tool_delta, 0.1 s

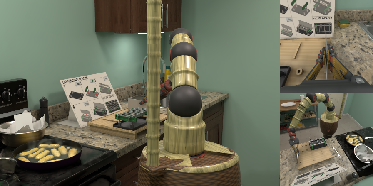R 18 481 2115, -70 56 44, 53 -1 85, 3. Base. Camera 579, 0 20 98, 100 0 0

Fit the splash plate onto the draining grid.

R501500499500500500497 B500500500
